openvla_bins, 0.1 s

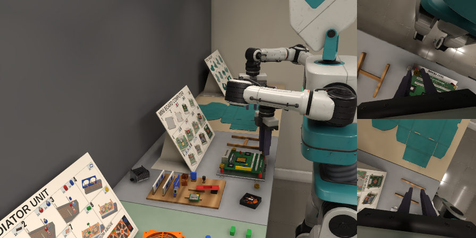R 360 -60 1676, 3 93 36, 100 0 -10, 26. L 376 137 1484, 3 93 36, 24 34 -91, 32. Base. Camera 722, -3 -93 -36

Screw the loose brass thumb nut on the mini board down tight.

128 128 128 128 128 128 52 128 128 128 128 128 128 27 128 128 128
